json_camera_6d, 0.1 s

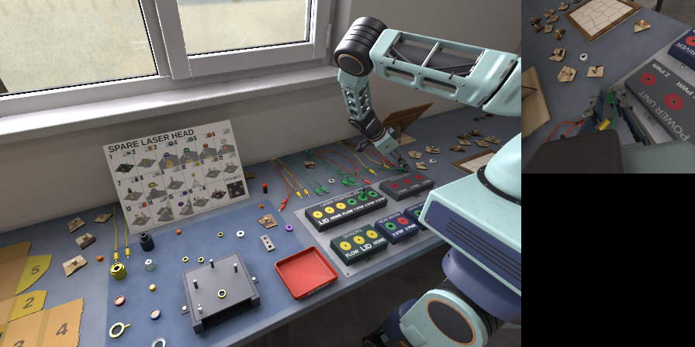R 552 -38 991, 74 55 40, 0 58 -81, 22. Base. Camera 587, -4 -82 -57
{"arm": {"position": [0.552, -0.038, 0.991], "rotation": [0.678, -0.600, -0.425, 0.004, 0.581, -0.814], "gripper": 0.022}, "base": [0.000, 0.000, 0.000]}

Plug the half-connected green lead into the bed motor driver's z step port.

{"arm": {"position": [0.552, -0.034, 0.994], "rotation": [0.678, -0.599, -0.425, 0.004, 0.581, -0.814], "gripper": 0.022}, "base": [0.000, 0.000, 0.000]}
